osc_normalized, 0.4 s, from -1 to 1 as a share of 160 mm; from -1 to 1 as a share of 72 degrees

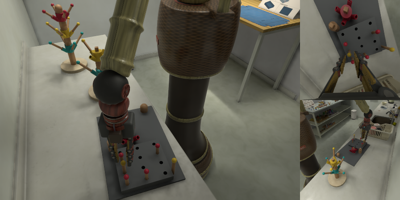R 418 608 129, -1 0 -100, -99 17 1, 29. Base. Camera 385 1003 697, -11 -75 -65, -99 15 -1

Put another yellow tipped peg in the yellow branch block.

[0.012, -0.012, -0.181, -0.011, -0.022, -0.004, 0.56, 0.000, 0.000, 0.000]
